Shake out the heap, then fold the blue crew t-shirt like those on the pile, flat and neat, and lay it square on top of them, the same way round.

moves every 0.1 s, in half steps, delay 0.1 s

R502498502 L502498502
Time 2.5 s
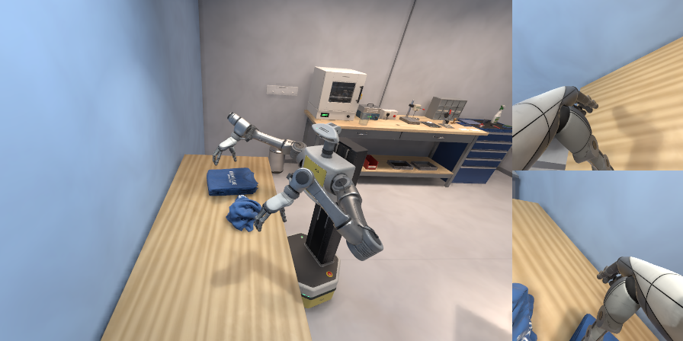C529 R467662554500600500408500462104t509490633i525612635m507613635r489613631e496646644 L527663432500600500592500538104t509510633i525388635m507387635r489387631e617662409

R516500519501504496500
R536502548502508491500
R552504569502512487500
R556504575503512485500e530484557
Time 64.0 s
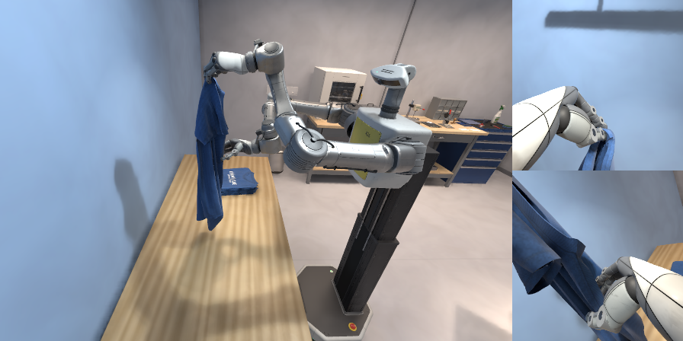C529 R469612476425537446441500581040t514522634i525578635m507578635r489579631e534572563 L460531472435560546573534559000t517459636i525447635m506448636r489448632e542566403

Lt505463483
Lt505463482
Lt505463482
Lt505463483
Lt505463483
Rt500502500i500498500m500498500r500498500 Lt505463482
Rt501504500i500495500m500495500r500495500 Lt505463482
Rt501504500i500495500m500495500r500495500 Lt505463483
Rt501504500i500495500m500495500r500495500 Lt505463483
Rt501504500i500495500m500495500r500495500 Lt505463482
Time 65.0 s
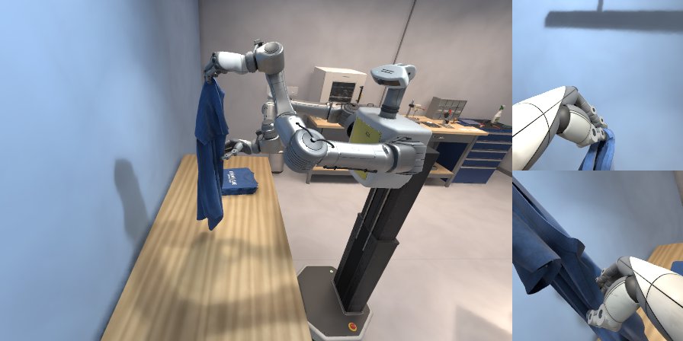C529 R469612476425537446441500581030t515527634i525573635m507573635r489574631e534572563 L460531472435560546573534559000t517459636i525447635m506448636r489448632e542566403

Ri500495500m500495500r500495500 Lt505463482
Rt501504500i500495500m500495500r500495500 Lt505463483
Ri500495500m500495500r500495500 Lt505463483
Rt501504500i500495500m500495500r500495500 Lt505463482
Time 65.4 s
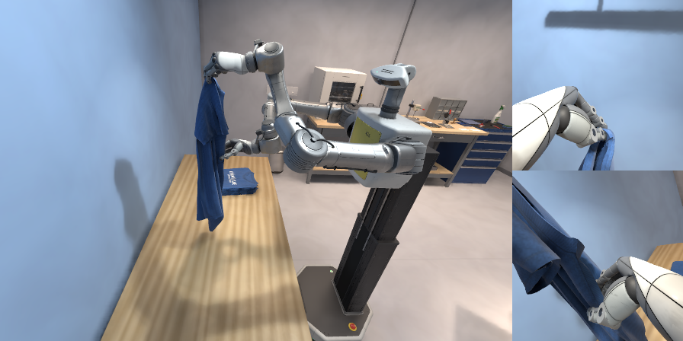C529 R469612476425537446441500581019t515531634i525566636m507566636r489567631e534572563 L460531472435560546573534559000t517459636i525447635m506448636r489448632e542566403

Rt501504500i500494500m500495500r500495500 Lt505463482
Rt501504500i500494500m500494500r500495500 Lt505463483
Rt501504501i500494500m500494500r500495500 Lt505463483
Rt501504501i500494500m500494500r500495500 Lt505463482
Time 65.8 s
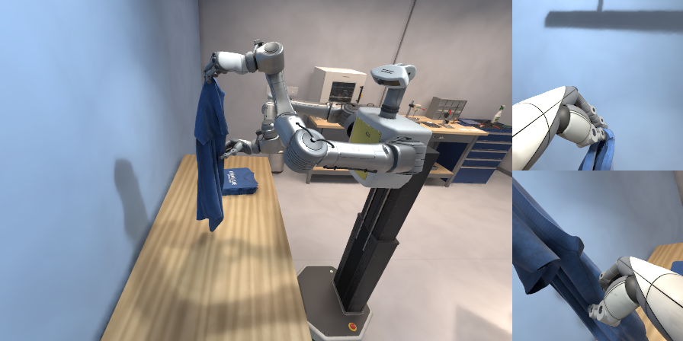C529 R469612476425537446442500581007t516536634i525559636m507559636r489561632e534572563 L460531472435560546573534559000t517459636i525447635m506448636r489448632e542566403

Rt501505500i500494499m500494499r500494500 Lt505463482
Rt501507500i500493499m500494500r500494500 Lt505463483
Rt501507500r500494500 Lt505463483
Rt501508499 Lt505463482
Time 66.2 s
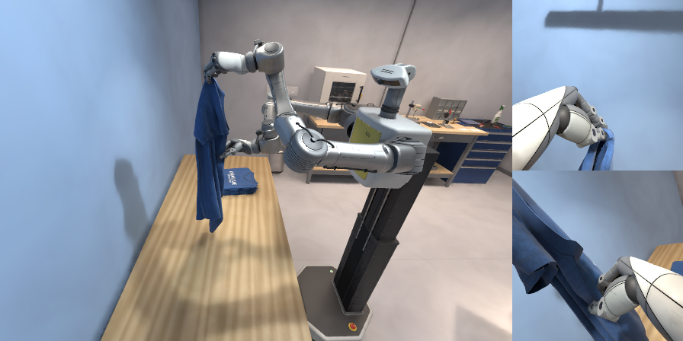C529 R469612476425537446441500581000t516538636i526554635m507555637r489553632e534572563 L460531472435560546573534559000t517459636i525447635m506448636r489448632e542566403

Rt502514496i498494498m499494497 Lt505463482
Rt503526490i496488495m499490495 Lt505463483
Rt505536483i494482491m499487492 Lt505463483
Rt505538482i494481491m498487493 Lt505463482
